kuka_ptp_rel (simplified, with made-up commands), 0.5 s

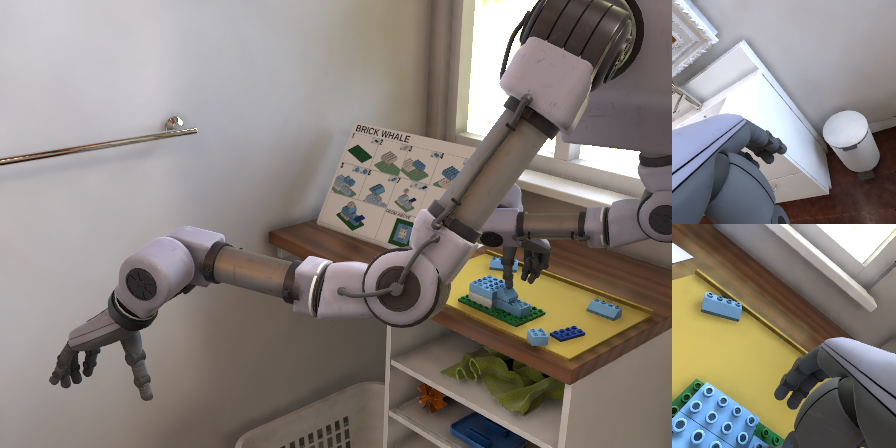R joints -21 6 101 -28 -96 116, 226 -405 71, 1 1 -100, -40 -92 -1, 44, tips 14 16 124, 23 75 126, 5 75 125, -11 40 66, -27 38 59. L joints 21 19 73 22 -58 -7, 593 425 154, 0 0 -100, -100 0 0, 96, tips 15 12 123, 26 -105 124, 5 -106 125, -16 -106 122, -40 -102 103. Torso joints 643. Base. Camera -148 1189 758, 43 -84 -34, -89 -46 1

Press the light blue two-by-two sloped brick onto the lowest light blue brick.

R: PTP_REL {A1 -0.07, A2 0.11, A3 0.05, A4 0.11, A5 0.02, A6 0.04}
R: GRIP(36.4)
R: SET_thumb({thumb_x 1.5, thumb_y 2.9, thumb_z -0.7})
L: PTP_REL {A1 0.06, A2 0.00, A3 -0.06, A4 0.00, A5 0.01, A6 -0.02}
